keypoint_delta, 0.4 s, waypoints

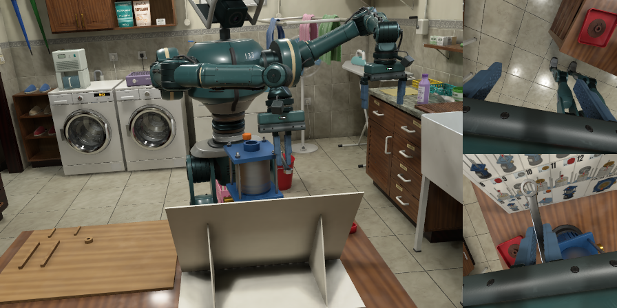R 108 360 970, 2 97 -23, -100 0 -6, 12. L 449 295 1259, 0 100 0, -97 0 -22, 110. Base. Camera 1463, -2 33 95, 100 6 0

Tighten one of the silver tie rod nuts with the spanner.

R497499506488499499512499501 L500500500 B500500500
